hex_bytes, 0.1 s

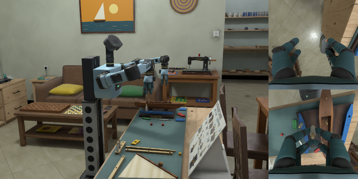R 100 506 2052, -1 100 -2, 35 2 94, 8, tips 19 -13 130, 19 11 131, -19 6 128, -19 -6 129. L 265 527 2475, 0 100 0, -20 0 -98, 74, tips 19 45 131, 19 -45 131, -19 -45 131, -19 45 131. Base. Camera 687, 0 23 97, 100 2 0

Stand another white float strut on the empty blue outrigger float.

83795D7E98057FB872FFF800800800800800800800800800800800800800800800800800800559800800800800800800800800800800800800800800800
